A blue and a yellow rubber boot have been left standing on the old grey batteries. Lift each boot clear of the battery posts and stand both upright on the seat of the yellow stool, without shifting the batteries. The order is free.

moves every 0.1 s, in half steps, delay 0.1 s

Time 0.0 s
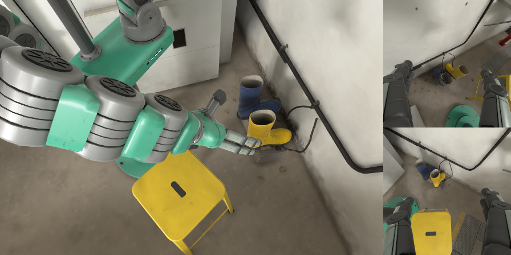C563 R512623309553577535569485429126t500425646i512574647m488574647e422537296 L545621465564568463462487409126t500575645i512426647m488426647e451534491

hold
R506508508503502499500
R516522520504506499500
R528536530507510498500
R535546539509514497500
R543558548512516496500
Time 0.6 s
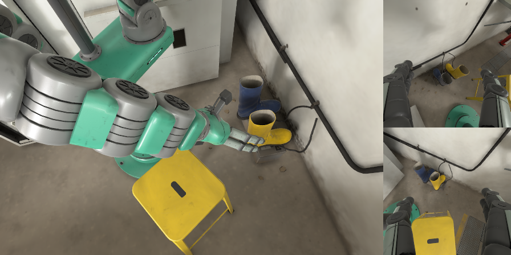C563 R519632316557574535563489423126t500425646i512574647m488574647e426542296 L545621464564568463462487409126t500575645i512426647m488426647e451534491

R549568556512520496500
R551576561512520496500
R551578561510520495500
R551578561508520494500
R549578561508520496500
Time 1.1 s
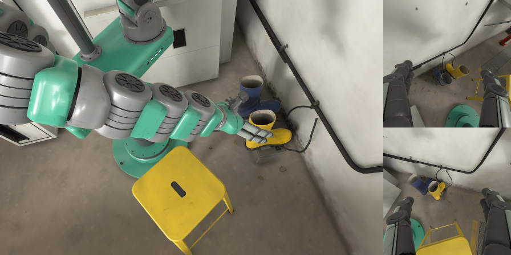C563 R531650331565569533549495413126t500425646i512574647m488574647e440560297 L545621464564568463462487409126t500575645i512426647m488426647e451534491

R549582561506520496500
R550582559506518496500
R548580558504516495500
R546586558504514495500
R544586557504512495500e548600539
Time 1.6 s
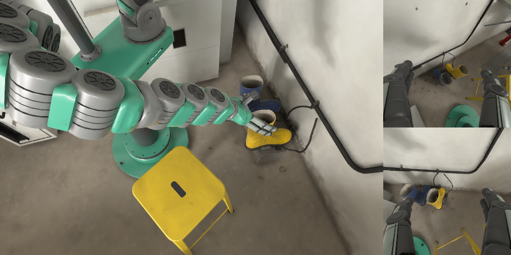C563 R545672347571565526536499407126t500425646i512574647m488574647e454586303 L545621464564568463462487409126t500575645i512426647m488426647e451534491

R544588553501510496500e558580553
R542588556501508496500t500503501i500498501m500498501e567568565
R540588556501508496500t500509503i500493502m500493502e568562573
R540590556501508496500t500502500i500499500m500499500e569558582
R539590555501506498500t500511503i500492502m500492502e572552594
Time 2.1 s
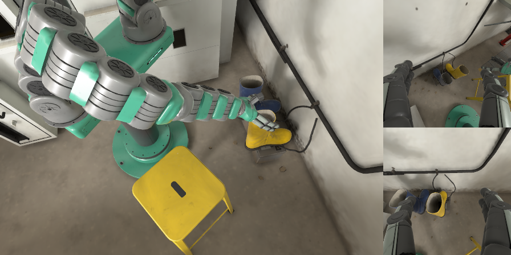C563 R557699363575562522529500404123t500430647i512570648m488570648e471605320 L545621464564568463462487409126t500575645i512426647m488426647e451534491

R539590555500506500500t500498498i500501499m500501499e581546603
R537592553499506502500t500503501i500497501m500497501e590542615
R536592556499506502500t500511502i500491502m500491502e579550617
R532592555t500501498i500499498m500499498
R530584550497504501500t500498497i500501498m500501498
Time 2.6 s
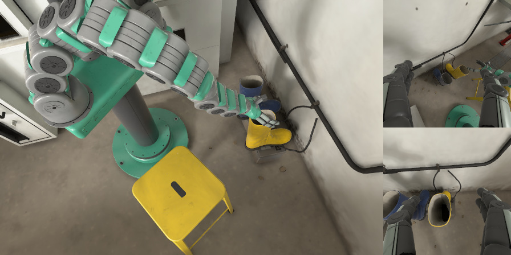C563 R567723377575563520525501403109t500438647i512563648m488563648e491619349 L545621464564568464462487408126t500575645i512426647m488426647e451534491

R525574544497506503500t500495497i500502498m500502498
R522558535499504504500t500506501i500496501m500496501
R514548528499504504500t500500499i500499499m500499499
R508530520t500498499
Rt500496499i500502499m500502499
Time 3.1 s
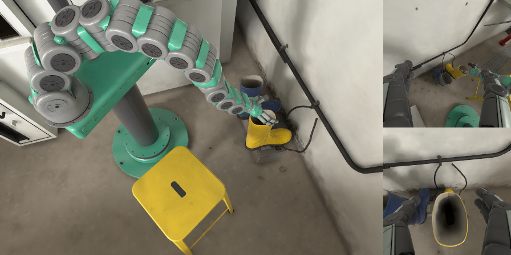C563 R571736384574566517522500402111t500435645i512564647m488564647e497631367 L545621464564568463462487409126t500575645i512426647m488426647e451534491

hold
hold
R500504500t500501500i500499500m500499500
R501518498501500498500t500504500i500498500m500498500
R501532498501498496500t500511502i500493502m500493502
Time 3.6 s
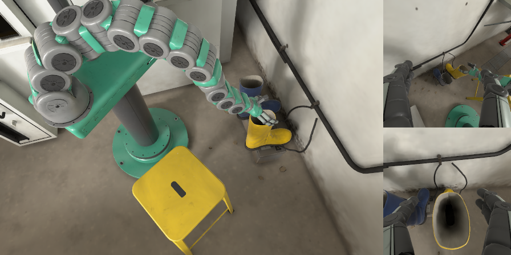C563 R571738384574565517522500402109t500437646i512563647m488563647e497633368 L545621464564568463462487409126t500575645i512426647m488426647e451534491

R501544498500498494500t500504500i500496500m500496500
R503548497500500494500t500506501i500494501m500494501
R501550498502500494500t500496499i500501499m500501499
R498544499t500500499i500497499m500497499
R499534497501500496500t500501499
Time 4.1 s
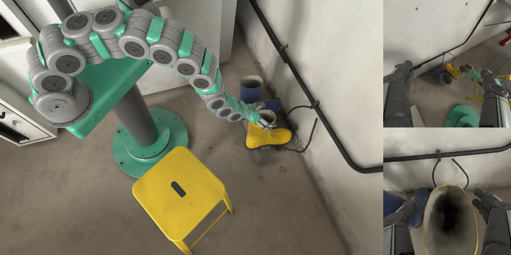C563 R572750384577562518523500403101t500440646i512558647m488558647e498646371 L545621464564568463462487409126t500575645i512426647m488426647e451534491

R501528498501500496500t500504500i500496500m500496500
R502516501t500503500i500499500m500499500
R502502501t500510501i500492501m500492501
Rt500521500i500483500m500483500
Rt500524499i500480500m500480500
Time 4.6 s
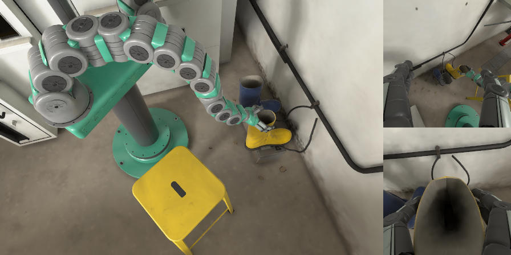C563 R572753384578560519523500403079t500452646i512548647m488549647e498651371 L545621464564568463462487409126t500575645i512426647m488426647e451534491

Rt500527496i500478498m500477498
R500496500t500529494i500479497m500474497
R500486500t500530493i500476496m500471495
R502472501t500533492i500474495m500469494
R502458501t500534491i500472494m500467494
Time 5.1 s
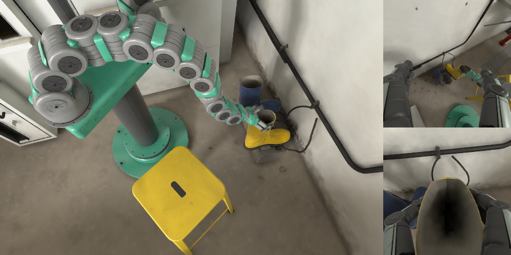C563 R572751384577561518523500403069t500457645i512542647m488545647e498648371 L545621464564568463462487409126t500575645i512426647m488426647e451534491

R500448500
R498436499e489446482
R498430499
R497436501
R498446499
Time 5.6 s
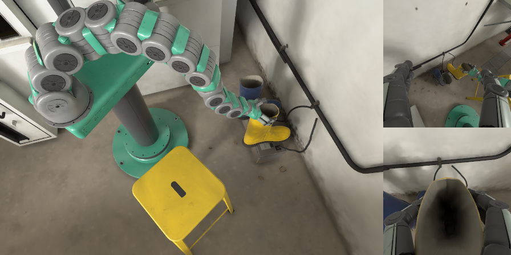C563 R571735384577561518523500403068t500458645i512541647m488545646e496634366 L545621464564568463462487409126t500575645i512426647m488426647e451534491

R500466500
R500488500
hold
hold
R495480490501496498500
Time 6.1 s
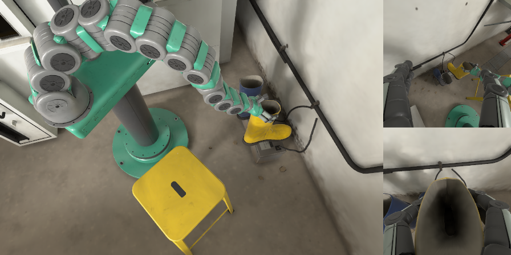C563 R571731384577561519523500403068t500458645i512541647m488545646e496630364 L545621464564568463462487409126t500575645i512426647m488426647e451534491

R491462478501492498500
R488448466500490500500
R487438464500486500500
R485428457501484498500
R482416454501484498500
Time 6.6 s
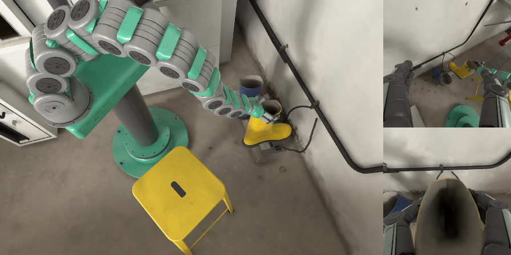C563 R568715374575561527534500406068t500458645i512541647m488545646e493617346 L545621464564568463462487409126t500575645i512426647m488426647e451534491

R477410450503482499500
R475406447503482499500
R472404446501484498500
R469402447501486498500
R468402449503488499500
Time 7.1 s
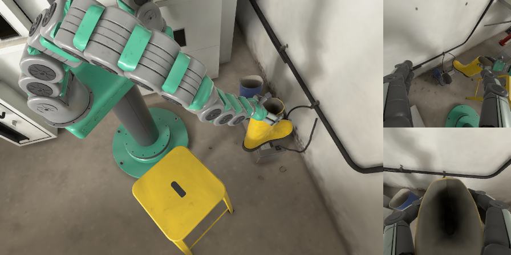C563 R561693363571560536546500411068t500458645i512541647m488545646e484596324 L545621464564568463462487409126t500575645i512426647m488426647e451534491

R468404449502488501500
R465406448500488500500
R462406449501490498500
R461406451503492499500
R460408451502492501500
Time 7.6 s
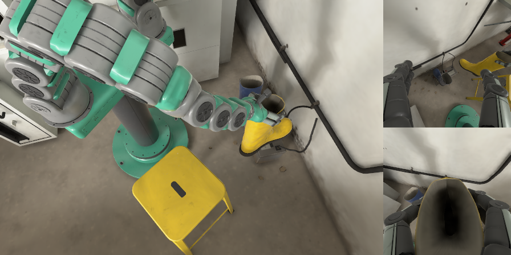C563 R551665348568560543554500416068t500458645i512541647m488545646e472572314 L545621464564568463462487409126t500575645i512426647m488426647e451534491

R460406449502492501500
R458408448500494500500e449424494
R458406450501494498500e445428494
R456410447503494499500e448434497
R453412446503494499500e448438497
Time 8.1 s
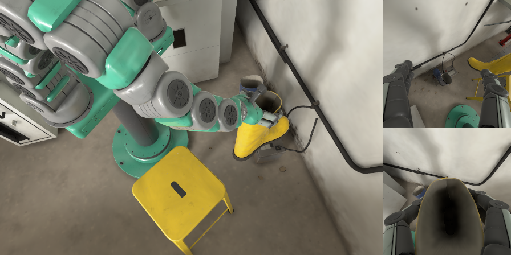C563 R539641335565560547559500419068t500458645i512541647m488545646e458551314 L545621464564568463462487409126t500575645i512426647m488426647e451534491

R451414446500494500500e448444493
R449418443500494500500e445448488
R444422439503494499500
R437432435
R434440434503496499500
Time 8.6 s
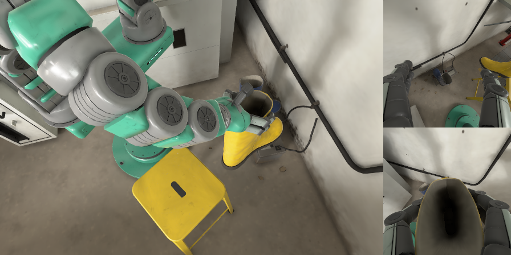C563 R525623321563560549562500422068t500458645i512541647m488544646e443538311 L545621464564568463462487409126t500575645i512426647m488426647e451534491

R431448430502494501500e447474463
R427456427e445480456
R426464425501496498500e444484452
R425470422501496498500e445488450
R422476423e448492449
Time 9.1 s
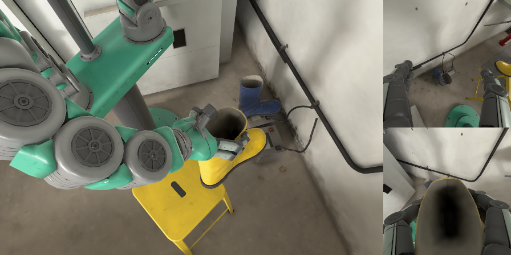C563 R504612300560561552565499424068t500458645i512541647m488544646e429532302 L545621464564567463462487409126t500575645i512426647m488426647e451534491

R420482423503498499500e446496446
R422494425e448504442
R423508428e451510439
R434526438e460520442
R451542452e472528446
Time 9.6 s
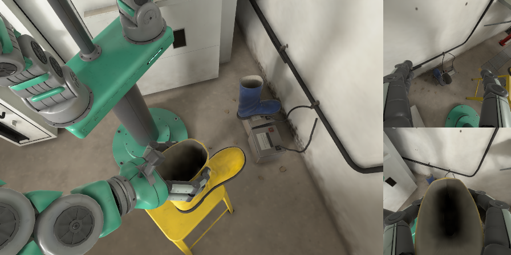C563 R484616282560560553566500425068t500458645i512541647m488545646e416533287 L545621464564567463462487409126t500575645i512426647m488426647e451534491

R470550469e485530455
R482550484e495532465
R480542483e492526468
R474528477e485520470
R471518473e482514473
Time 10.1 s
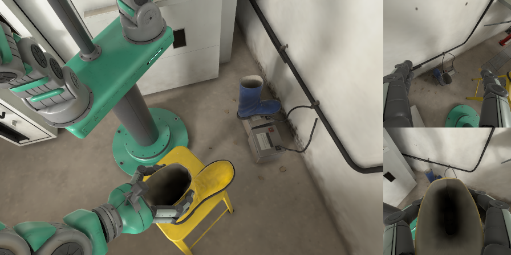C563 R478627276560560553566500425068t500458645i512541647m488545646e412541278 L545621464564568463462487409126t500575645i512426647m488426647e451534491

R470512475e480512477
R473510478e482510477
R479510482e485510480
R484510486e489510482
R489508490e492510485
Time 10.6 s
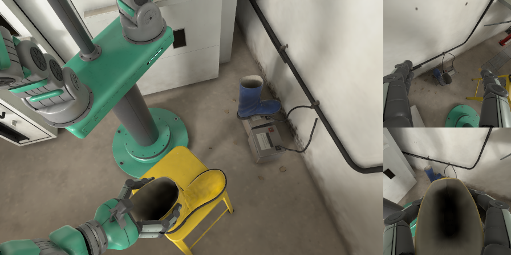C563 R472631271560560553566500425068t500458645i512541647m488545646e409543273 L545621464564568463462487409126t500575645i512426647m488426647e451534491

R494504494e495506490
Re497504495
hold
hold
R500502500500498500500t500517498i500486498m500484499
Rt500499500i500499500m500500501
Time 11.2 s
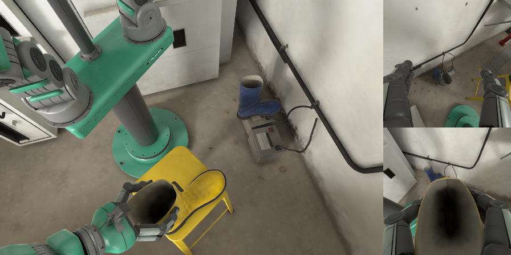C563 R471631270560560553566500425068t500458645i512541647m488545646e408544272 L545621464564568463462487409126t500575645i512426647m488426647e451534491

R498500499500500500500i500501500m500501500
R498498499t500499500i500501500m500501500
Ri500502500m500501500
R498496499t500499500i500502500m500502500
R497486497t500492500i500508500m500508500
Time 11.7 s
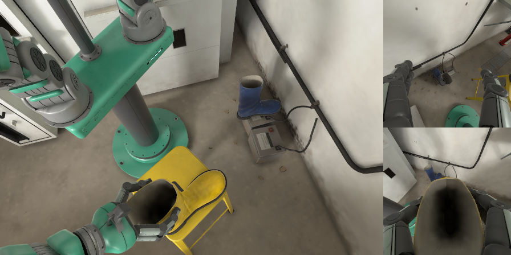C563 R471630270560560553567500425078t500453645i512546647m488549647e408544272 L545621464564568463462487409126t500575645i512426647m488426647e451534491

R494474494t500485499i500515499m500514499
R489458490t500482499i500521498m500517499
R487444489t500487500i500515499m500512500
R491426495t500494501i500506500m500504500e480462521
R499414504e484456530
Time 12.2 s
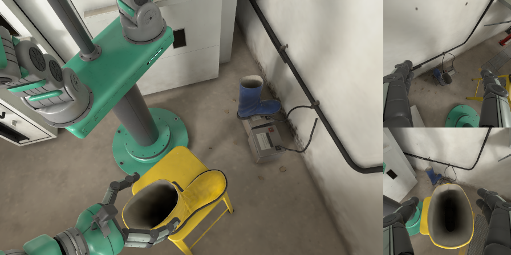C563 R469618268560560553566500425115t500434645i512566646m488567646e405537276 L545621464564568463462487409126t500575645i512426647m488426647e451534491

R520422530500498500500m500498500e504456546
R542444558e525464557
R556484573502498501500i500499500e540482558
R562514580e546496551
R564534580500498500500e550506546
